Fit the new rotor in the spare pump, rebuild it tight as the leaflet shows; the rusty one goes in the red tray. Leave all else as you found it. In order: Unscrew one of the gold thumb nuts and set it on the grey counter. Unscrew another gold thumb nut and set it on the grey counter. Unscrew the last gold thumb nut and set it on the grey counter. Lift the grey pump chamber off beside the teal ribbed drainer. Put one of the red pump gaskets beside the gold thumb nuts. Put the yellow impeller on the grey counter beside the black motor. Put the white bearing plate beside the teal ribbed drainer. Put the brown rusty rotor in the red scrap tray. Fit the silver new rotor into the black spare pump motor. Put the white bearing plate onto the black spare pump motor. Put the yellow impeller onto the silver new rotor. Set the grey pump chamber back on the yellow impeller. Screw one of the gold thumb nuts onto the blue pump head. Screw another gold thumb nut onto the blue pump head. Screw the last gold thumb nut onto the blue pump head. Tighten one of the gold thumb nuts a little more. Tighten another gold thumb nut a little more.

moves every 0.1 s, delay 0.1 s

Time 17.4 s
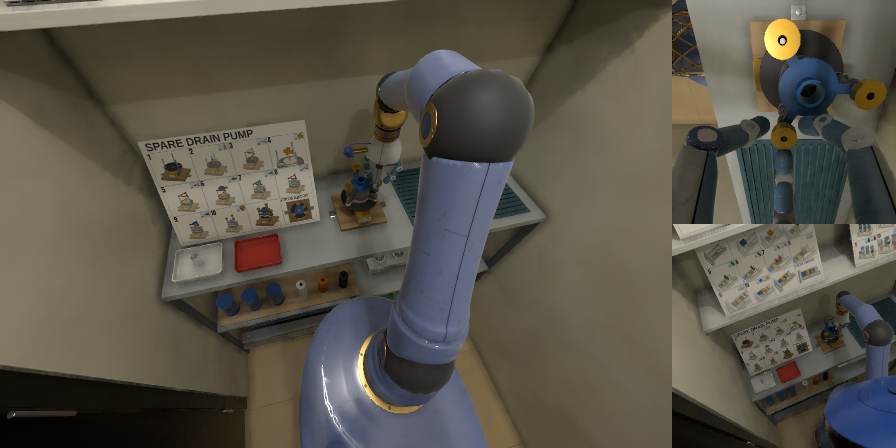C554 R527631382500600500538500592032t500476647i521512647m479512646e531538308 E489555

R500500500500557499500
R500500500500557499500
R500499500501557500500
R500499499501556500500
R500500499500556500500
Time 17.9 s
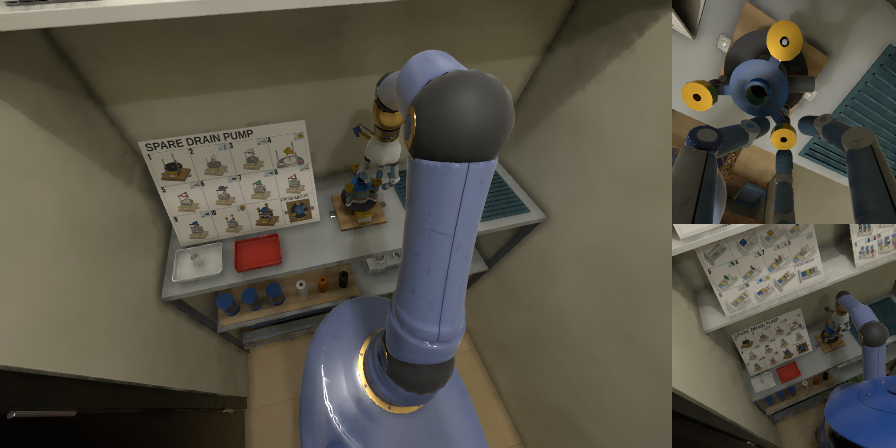C554 R527631382500600500599500515032t500476647i521512647m479512646e527538308 E489555

R500500500500557500500e496501500
R500500501500557500500
R501499500500556499500
R500500500500557499500
R499500500501548500500
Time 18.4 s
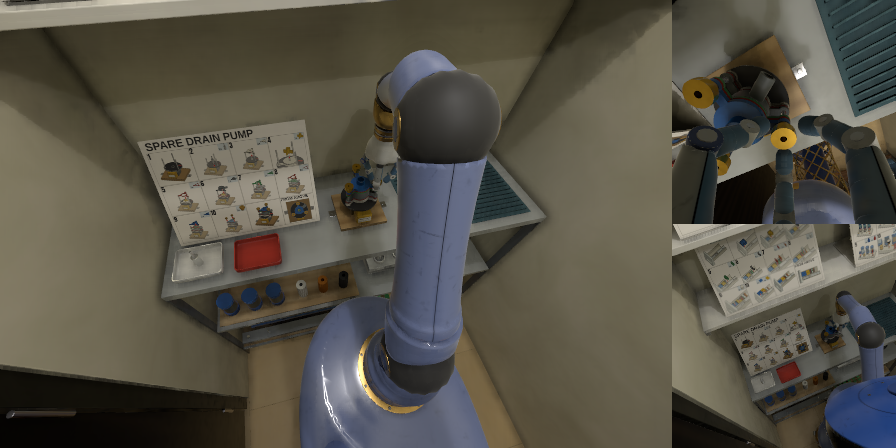C554 R527631382500600500565500424032t500476647i521512647m479512646e524538308 E489555

R500500500501534500500
R500499500500525500500
R500500500500523500500e491501501
R500501500500522499500e474505502
R500499500500517499500e468506501
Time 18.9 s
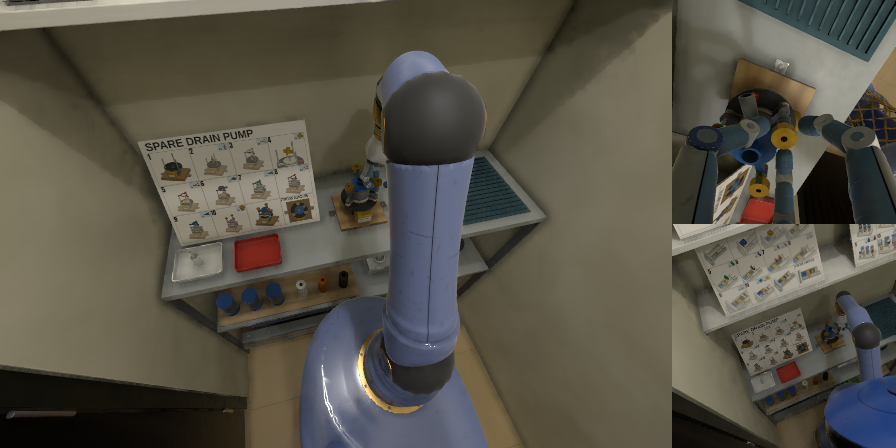C554 R527631382500600500506500400032t500476647i521512647m479512646e520538308 E489555

R499498500
R500499500500502500500
R501500500
hold
Rt500505500i495497500m504498500
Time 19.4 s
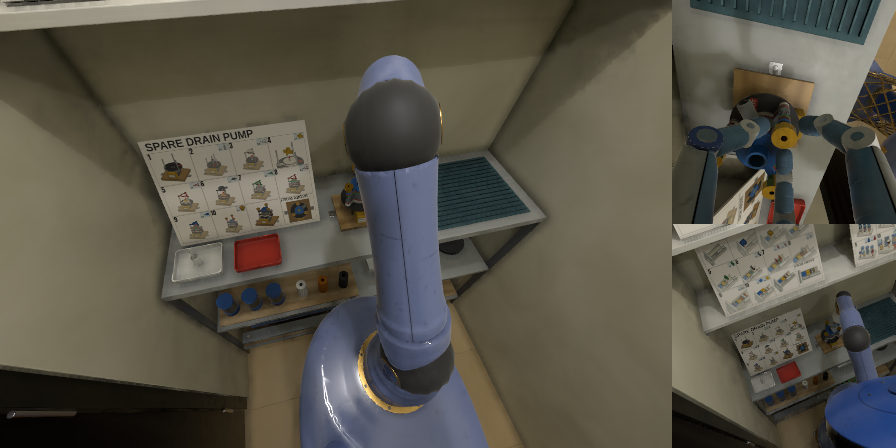C554 R527631382500600500490500400032t500476647i521512647m479512646e512540308 E489555

hold
Rt500505500
Rt500505500i495497500m504498500
Rm504497500
Rt500501500i498499499m500499500
Rt500505497i492496496m506496497
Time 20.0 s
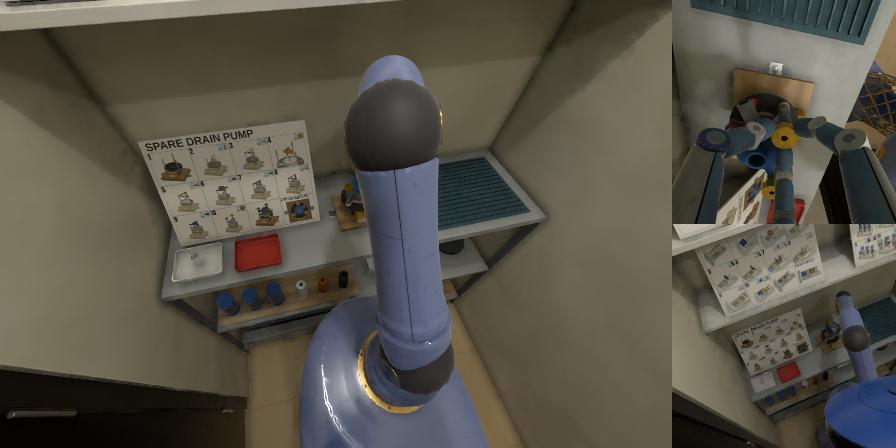C554 R527631382500600500491500400022t500482647i516509648m483510647e513540308 E489555

Rt500511495i486492492m512493493
Rt500514493i483490490m516491491
hold
R500499500500488500500t500512494
R500499499500466500500
R500499499500449500500m515493492
R500500500499444500500
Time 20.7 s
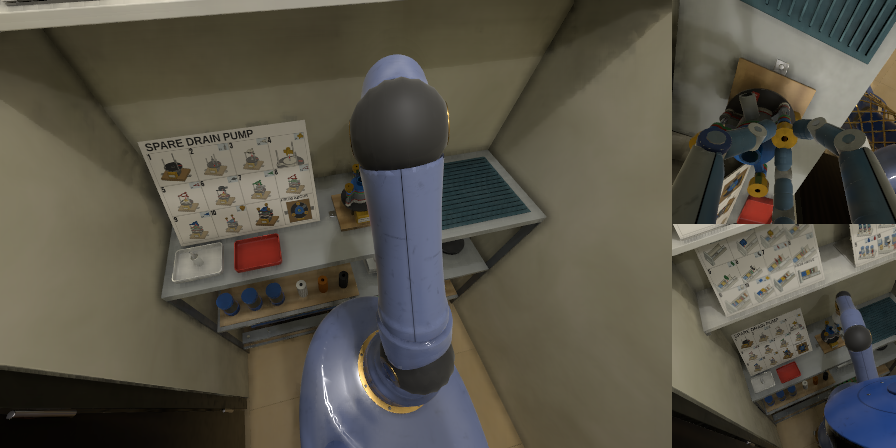C554 R527631382500600500521500402019t500483646i515509647m484508646e514539308 E489555

R500500500499443500500
R500500500499443500500
R501500500500442501500
R501500500500443501500
R501500500500443500500
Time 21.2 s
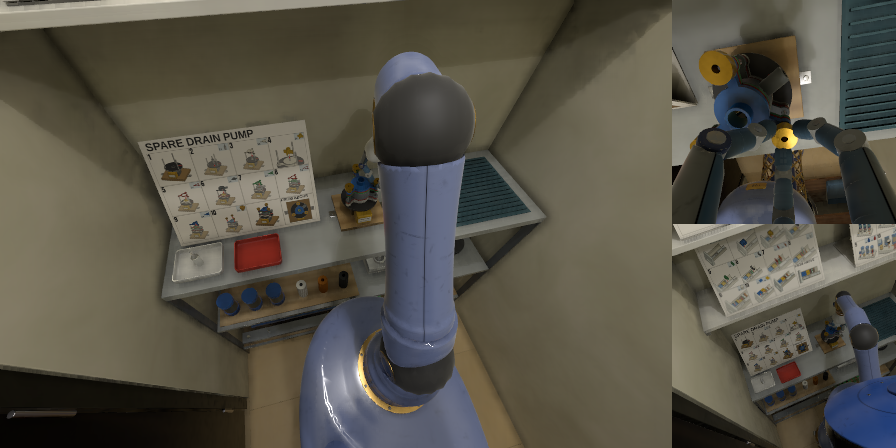C554 R527631382500600500595500468019t500483646i515509646m484508646e519538308 E489555

R500500500499444500500i485489491m516494492
R500500500499443500500
R500500500500442500500
R500500500500442500500
R500500500499443500500
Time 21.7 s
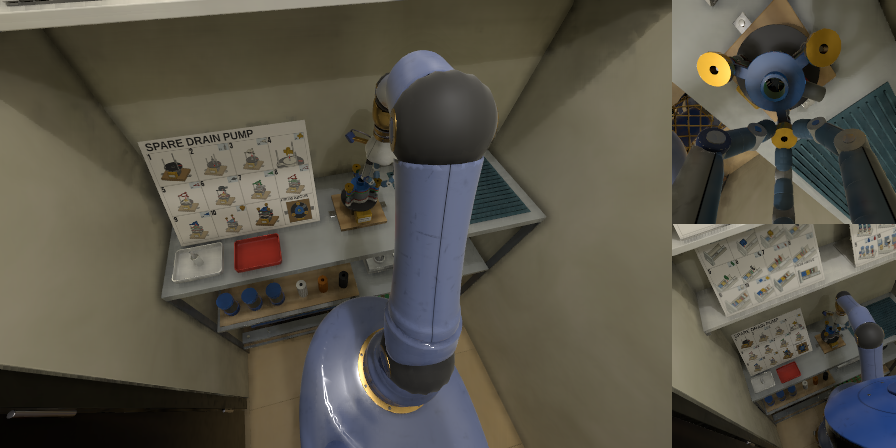C554 R527631382500600501577499564019t500483646i515509646m484509646e523538308 E489555

R500500500499443500500
R500500500499443500500
R500501500500443500500
R500501501500443501500
R500500500499443501500
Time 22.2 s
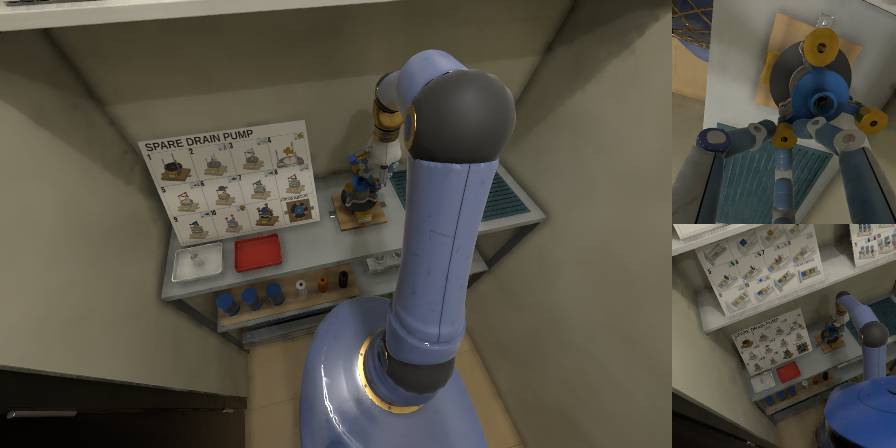C554 R527631382500600500485500599019t500483646i515509646m484509646e527537308 E489555

R500501500499443500500
R500501500500443500500
R500501500500443500500i485489491m516495492
R500501500500443500500
R500501500500443500500
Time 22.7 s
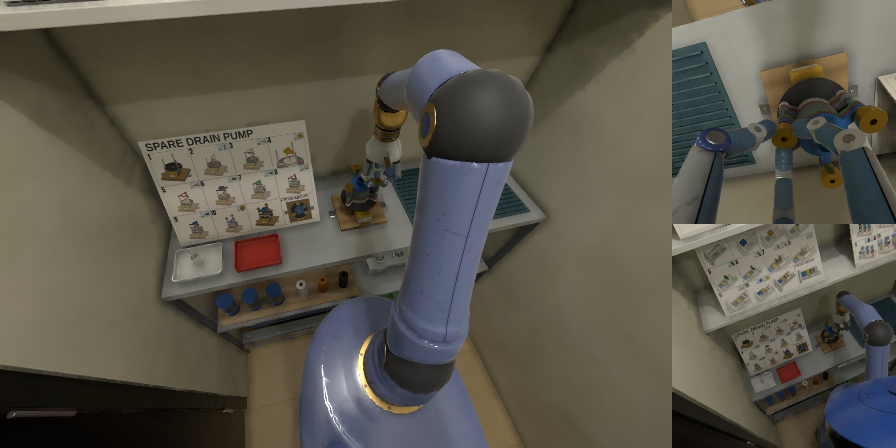C554 R527631382500600500408500539019t500483646i515509646m484509646e531537308 E489555

R499501500500443500500
R499501500500443500500
R500501500500443500500e504501500
R500501499500443500500
R500501499500442500500
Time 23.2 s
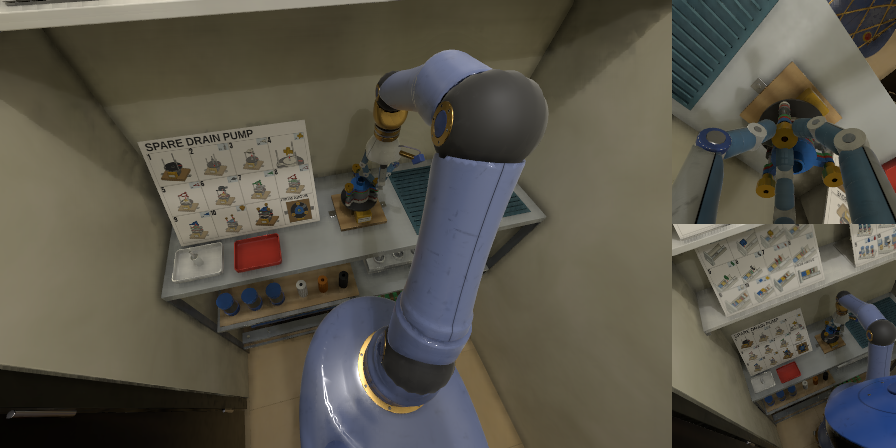C554 R527631382500600500419500441019t500483646i516508646m485510646e535538308 E489555

R500501499500443500500
R500501500500451500500
R500501500500464500500
R500501499500473500500
R500502499500476501500e511502501
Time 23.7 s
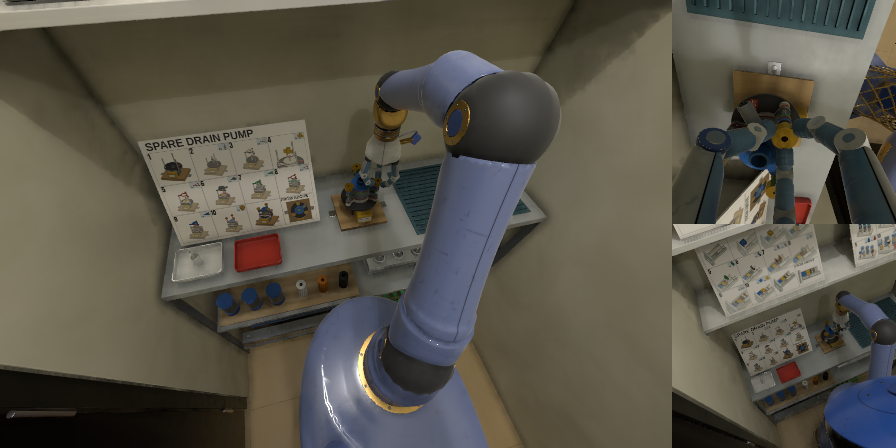C554 R527630382500600500490500400019t500483646i516508646m485510645e538538308 E489555

R500502499499477501500e530507504
R501501500500484501500i483491491m514494493e533508504
R501500500
R500501500500498500500
R500501500
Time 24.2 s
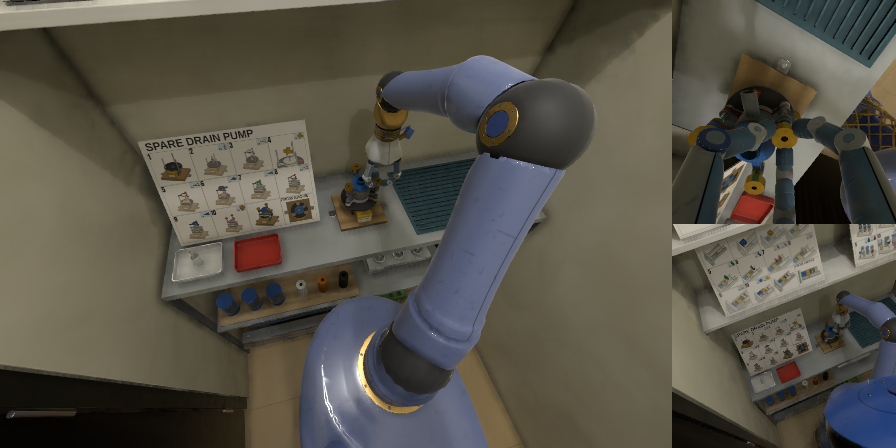C554 R527631382500600500518500402019t500483646i516509646m485509646e548540309 E489555

Ri484491492
Rt500505498i492495497m507497497
R500500499t500499500i500499500m501500500e506501500
R500500499500515500500i501500500m499501500e506501500
R501500499500537500500t500499500i501501500m499501500
R500500500500552500500t500499500i501502500m498501500
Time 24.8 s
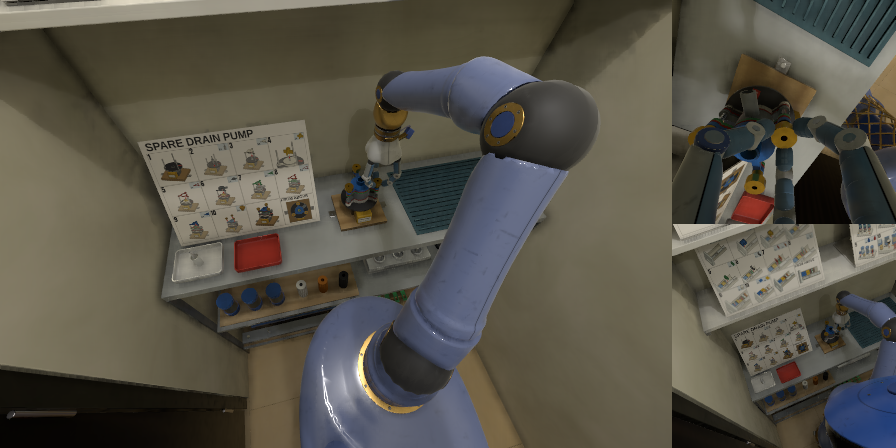C554 R527631382500600500512500401022t500481646i517508647m484510646e549541310 E489555

R500500500500557500500t500498500i503502500m497502500
R500500500500557500500t500497499i503502499
R500500500500557500500m498501500
R500500500499557500500t500497500i502502500
R500499500499557500500m499500500
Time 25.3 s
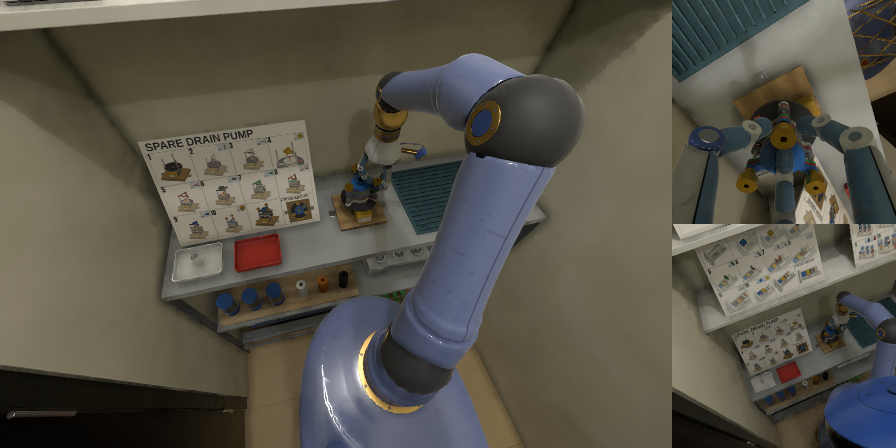C554 R527631382500600500424500435029t500478646i520511646m481512646e543539309 E489555

R500499500500557500500m498500501
R500500500500557500500
R500500500500557500500
R500500500500556500500
R500500500500557500500
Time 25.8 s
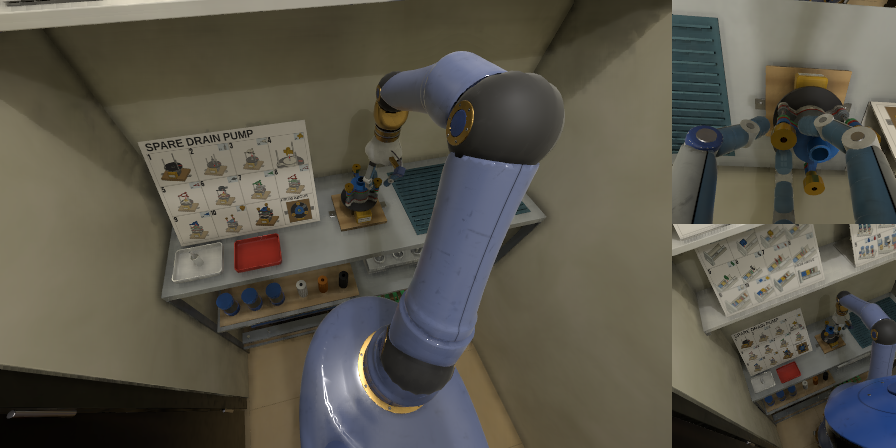C554 R527631382500600500405500531032t500476646i521512647m479512647e538538308 E489555

R500500500500557500500
R500500500499557500500
R500500500499556500500
R500500500500557500500
R500499500500557499500
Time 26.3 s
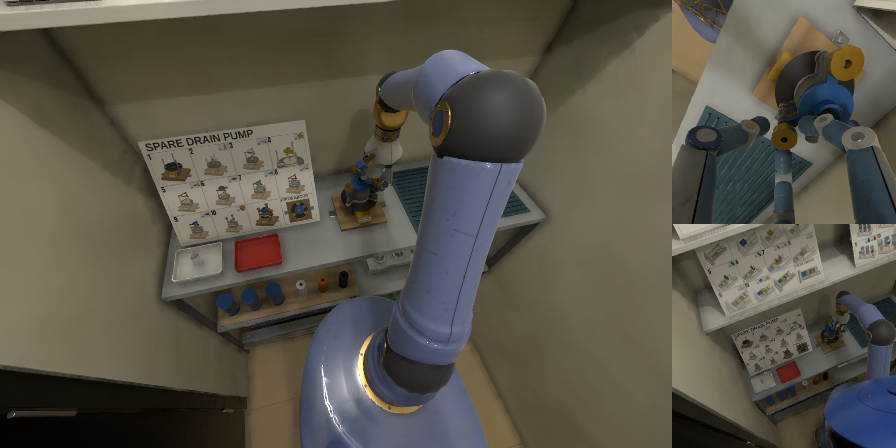C554 R527631382500600500477500597032t500476646i521512647m479512647e534538308 E489555

R500499499500558500500
R500500500500557500500
R500500500500556500500
R500500500500557499500
R500500500501556499500
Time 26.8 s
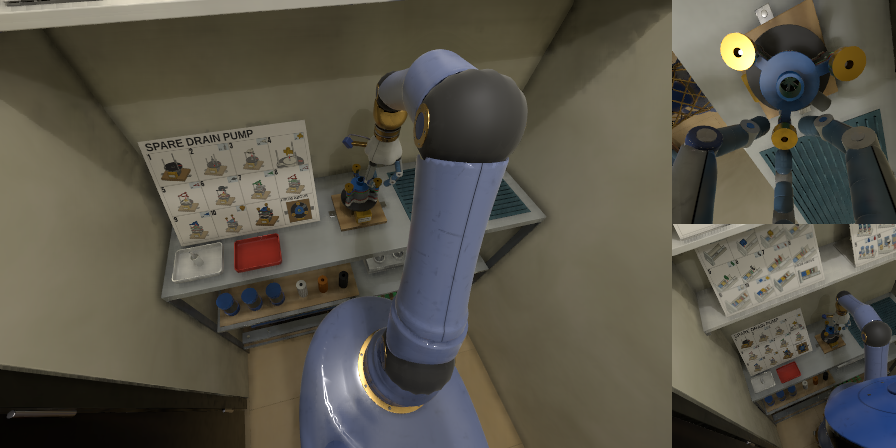C554 R527631382500600500572501570032t500476646i521512647m479512647e530537308 E489555

R500500500501557500500
R500499500500557500500
R500499500500557500500e496501500
R500500500500557500500
R500500500501556500500
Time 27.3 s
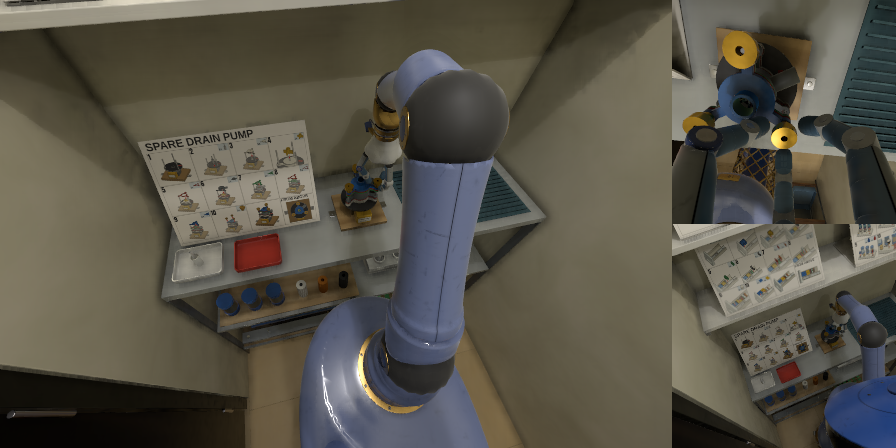C554 R527631382500600500597500475032t500476646i521512647m479512647e526537308 E489555

R500500500500556500500
R500500500500557499500
R500500500500549499500
R500499500500535500500
R500499500500525500500
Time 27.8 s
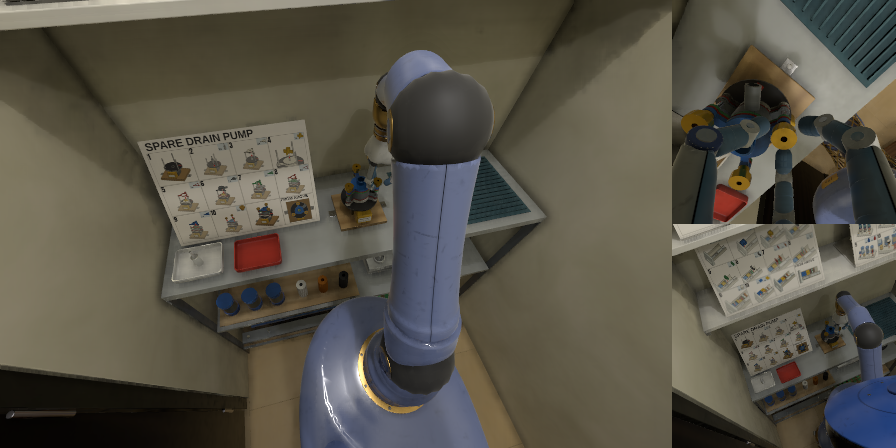C554 R527631382500600500533500406032t500476646i521512647m479512647e522538308 E489555

R500500500500522500500e491501500
R500501499500522499500e473504501
R500499500501517499500e467506501
R499498501501508499500
hold
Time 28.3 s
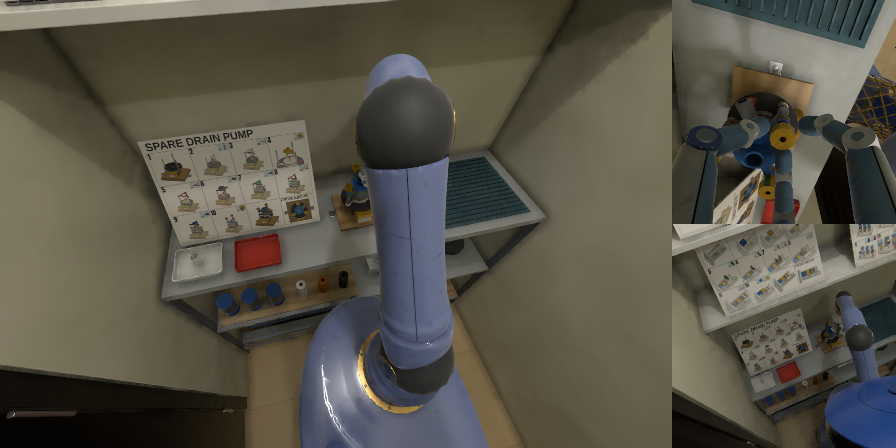C554 R527631382500600500493500400032t500476646i521512647m479512647e514539308 E489555

hold
hold
Rt500504500i496497500m505497500
hold
Rt500505500i495497500m505497500
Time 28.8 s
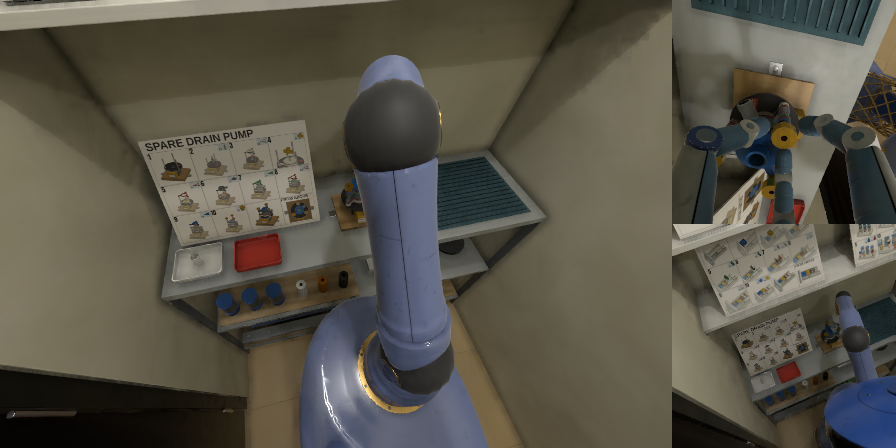C554 R527631382500600500491500400031t500476646i521512647m479512647e512540308 E489555

Rt500504500i495497500m505497500
Rt500504500i496498500
Rt500502499i496498498m505498498
Rt500507496i490495494m511494493
Rt500512494i484491491m517491490
R500500500500488500500i484491491m517491490
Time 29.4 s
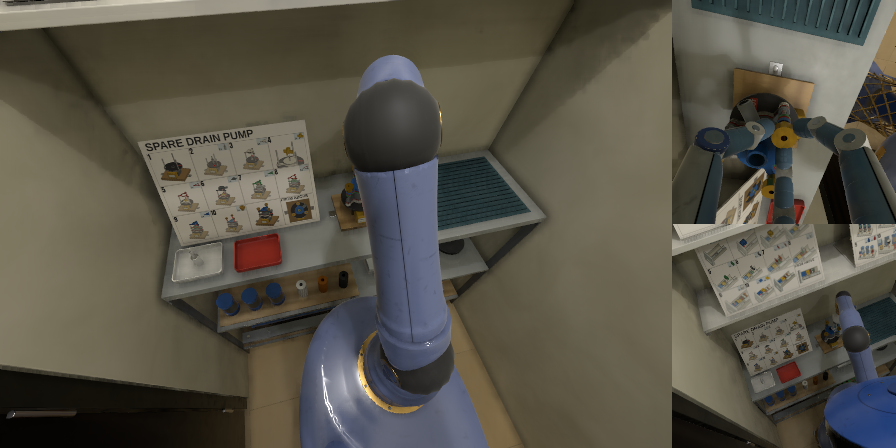C554 R527631382500600500491500400021t500481646i516509647m484509647e512540308 E489555

R500499500499466500500
R500499499499450500500t500511495
R500499500499444500500
R500499500500443501500
R500499500500443501500
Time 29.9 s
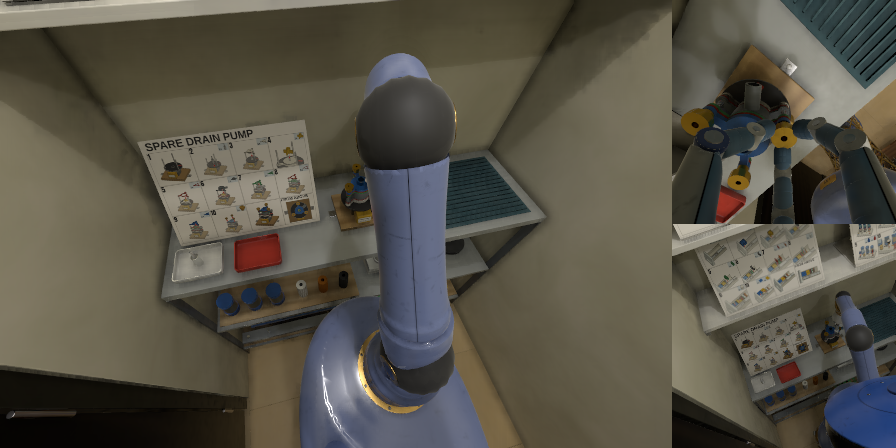C554 R527631382501600500550499413019t500482646i515509646m484507646e516539308 E489555

R500500500500443500500
R500500500499443500500
R500500500499443500500i486489491m517494491
R500500500499444500500
R500500500500444500500
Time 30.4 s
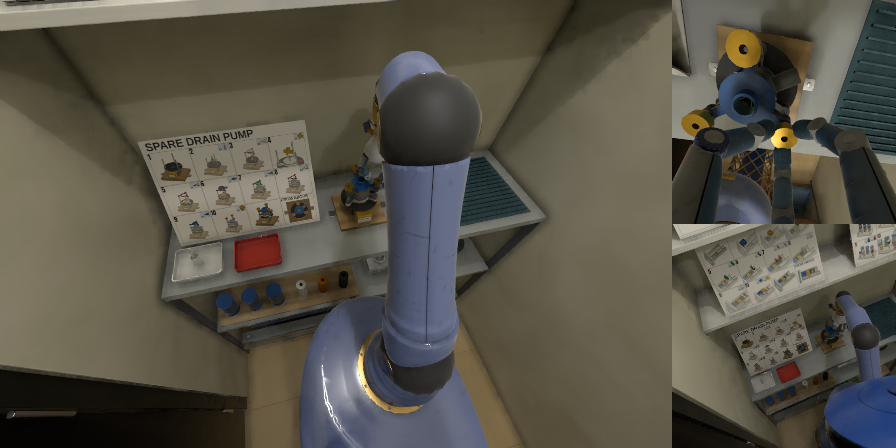C554 R527631382500600500600500498019t500482646i515509646m484507646e521538308 E489555

R500500500500444501500
R500500500499442501500
R500500500499442500500
R500500500500443500500
R500500500500443500500
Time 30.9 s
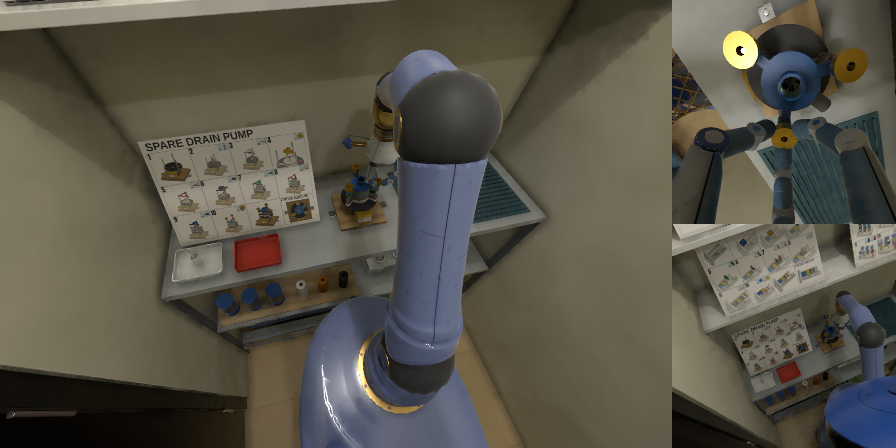C554 R527631382500600500554500584019t500482646i515509646m485508646e525537308 E489555

R500500500499444500500
R500500500499443500500
R500500500500443500500
R500500500500443500500
R500500500500444500500
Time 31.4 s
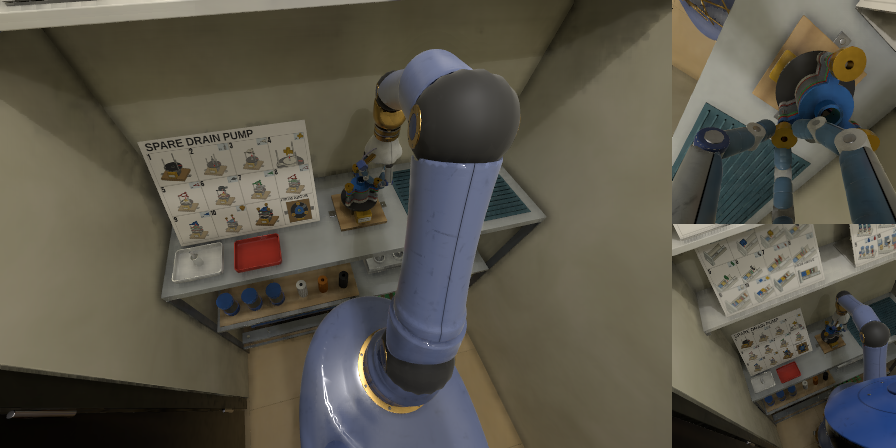C554 R527630382500600500455500589019t500482646i515509646m485508646e529537308 E489555

R500500500500443500500m518494491
R500500499500443500500
R500501499499443500500
R500501499499443500500
R500500499500444500500
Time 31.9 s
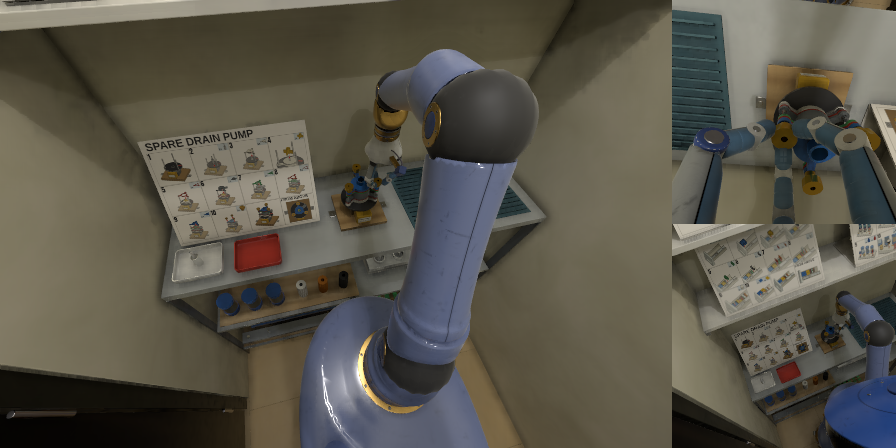C554 R527630382500600500400500508019t500482646i515509646m485508646e533537308 E489555

R500499499500455500500
R500498499500476500500
R500497499500481500500
R500497499500466500500
R500498500500451500500
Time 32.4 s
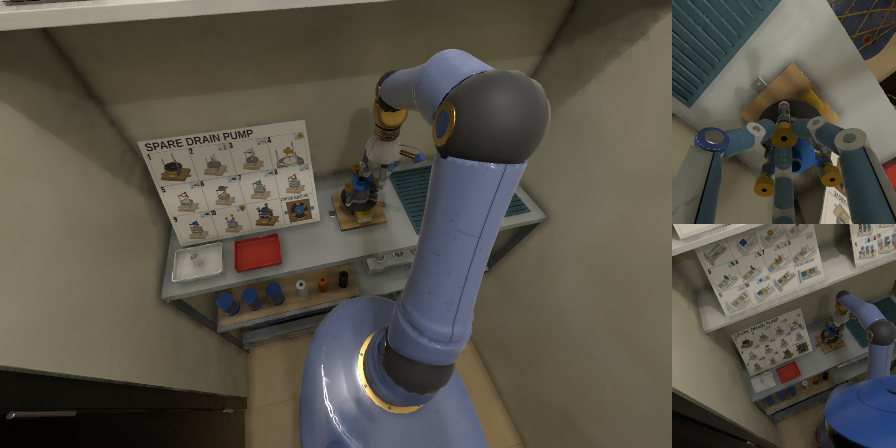C554 R527630382500600500417500444019t500482646i515508646m485508646e535538307 E489555

R500498500500444501500e504500500
R500497499500450501500
R500498499500463500500
R500499500500474500500
R501501500500477500500e512502501
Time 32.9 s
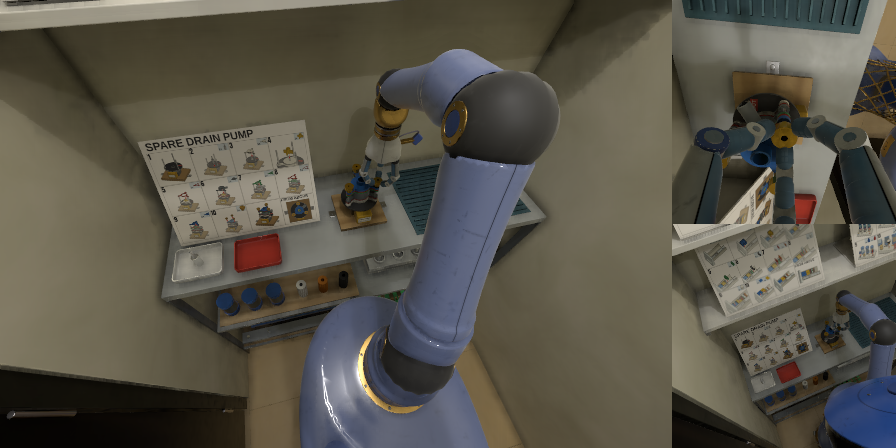C554 R527630382500600500486500401019t500482646i517507646m486509646e537538308 E489555

R500501499500477500500i483493492m515492492e531507503
R501499499500483500500e535508503
R501498500500492501500m514491492
hold
Rt500510495i484494492m512492493
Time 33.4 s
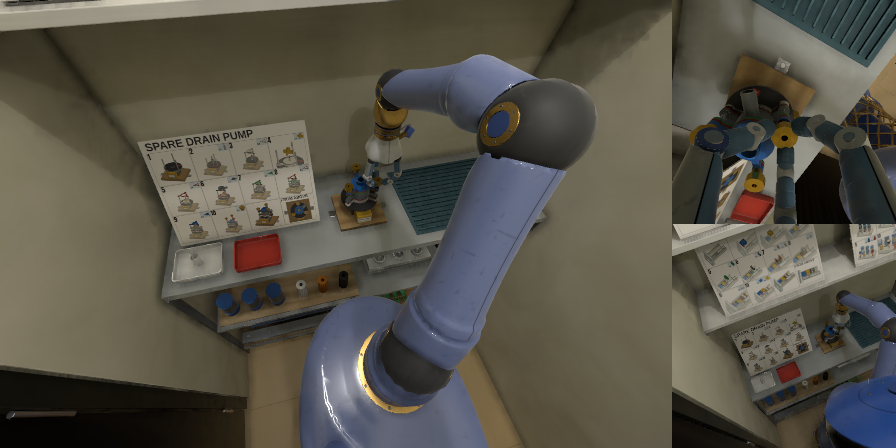C554 R527630382500600500518500402019t500482646i517507646m486510646e548540309 E489555

R500500500500500500500t500508496i487496494m509494495
R500494500
R500483500m510493495e502498495
R506477496500510500500t500507497e501495489
R516480490500527500500
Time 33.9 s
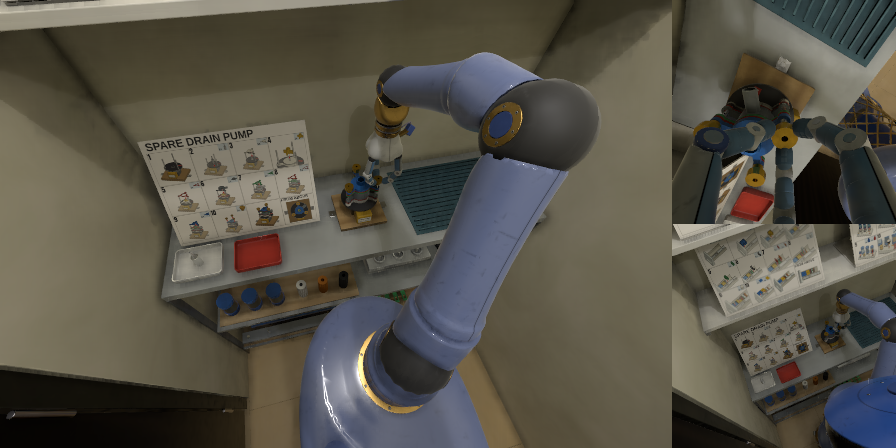C554 R527627382500600500519500402020t500482646i516509646m485509646e548540308 E489555

R525490484500541500500t500508497i488493494m513494494
R531501480500550500500t500509496i487492493m515493492
R530514482499553500500t500511495i485491492m516492491
R522527486499554500500i484491491m516492491
R513537492499554500500
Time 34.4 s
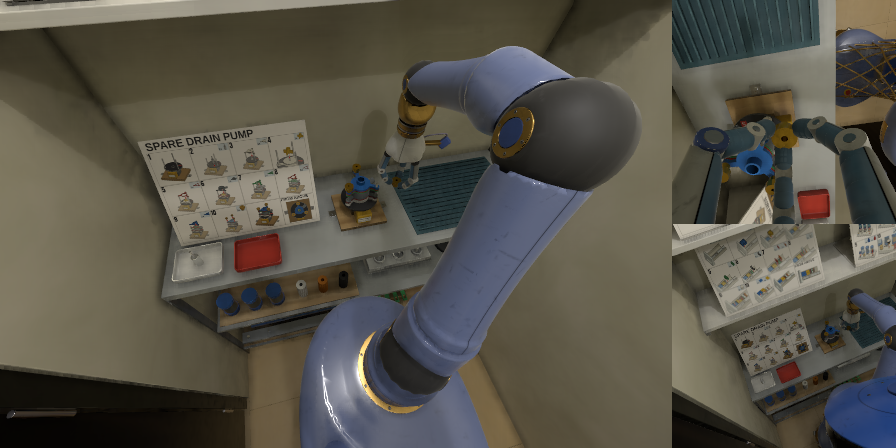C554 R539624375500600500449500414019t500482646i516509646m485508646e546535299 E489555

R509544494500555500500
R506548496500555499500
R503550497500555499500
R501547498500550500500
R501540499500542500500
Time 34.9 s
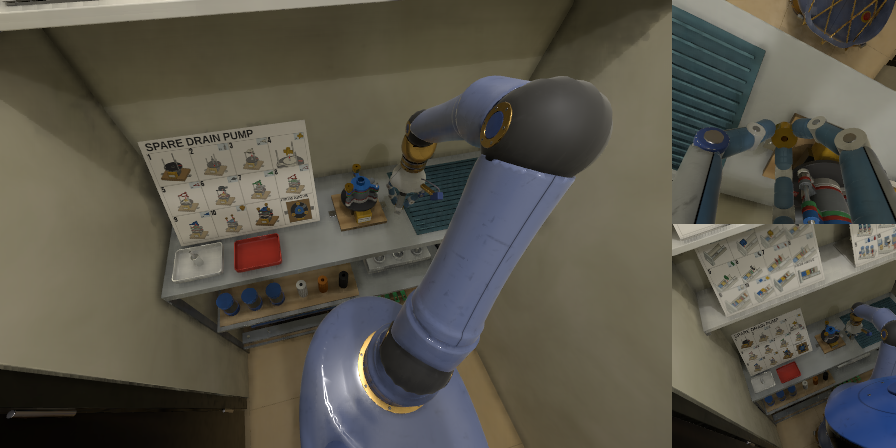C554 R544647372500600500400500494019t500482646i516508646m485508646e546538306 E489555

R501531499500529499500
R500521500500513499500
R499512500
hold
R500501499500500500500
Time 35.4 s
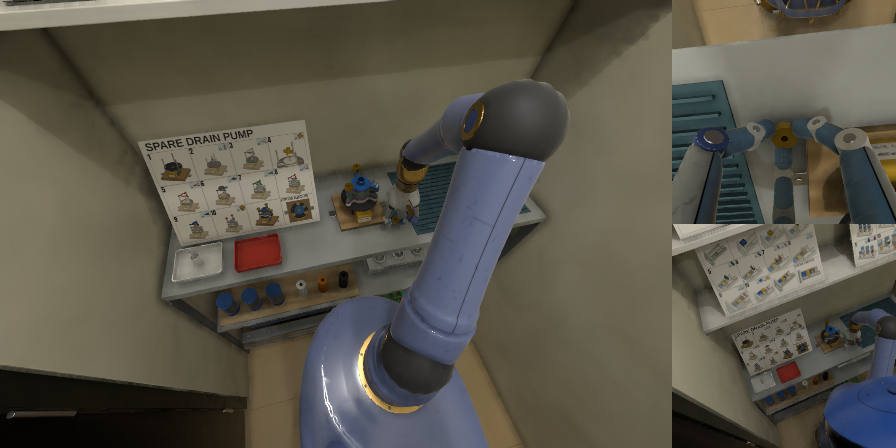C554 R544662371500600500407500537019t500482646i516508646m485508646e546543314 E489555

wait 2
Rt500506497i492496496m508496496
Rt500499500i499500500m501500500
Ri501500500m499500500
Rt500498500i501501500m499501500
Rt500498500i502501500m499501500
R500500500t500497500i502501500m498501500
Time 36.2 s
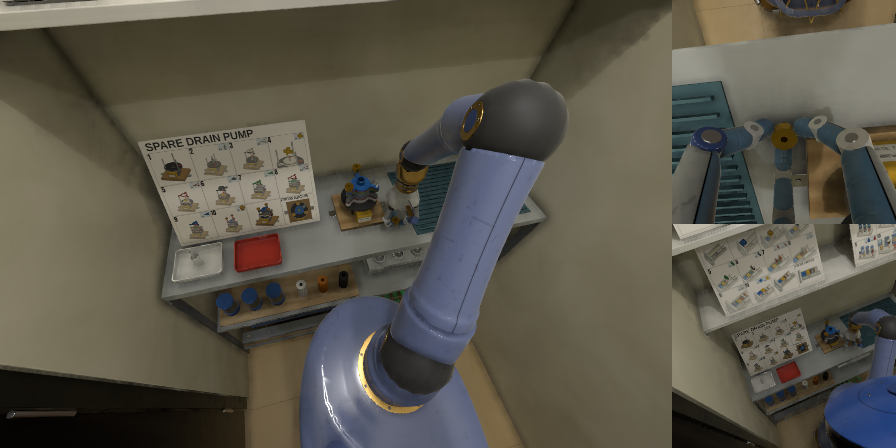C554 R544662371500600500407500537023t500480646i517509646m483509647e546543314 E489555

Rt500495500i505503500m494504500
hold
Rt500497501m496503500
hold
hold
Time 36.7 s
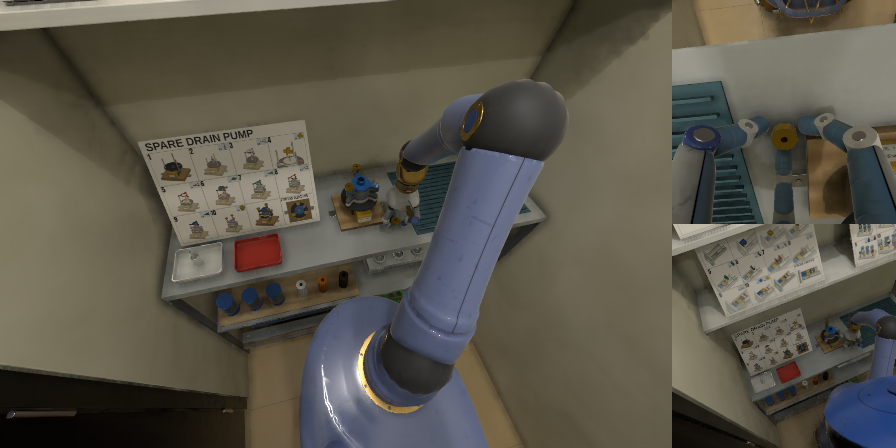C554 R544662371500600500407500537035t500474647i522512646m477513647e546543314 E489555

hold
R500494500
R500484500
R500475500500512500500
R500469500500533500500
R499466501500548500500
R499466501500553500500
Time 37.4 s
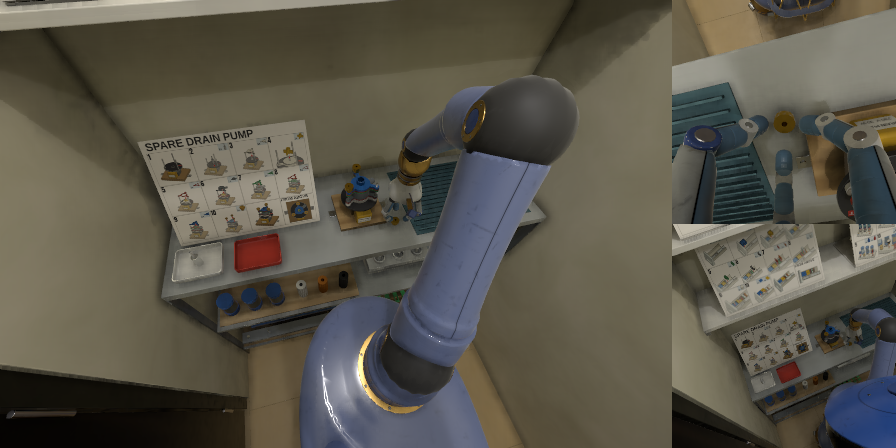C554 R544653371500600500417500556036t500474647i522512646m477513647e543539309 E489555

R498467501500554500500
R497468502500554500500
R496469502500554500500
R495470502500554500500
R493472503500554500500
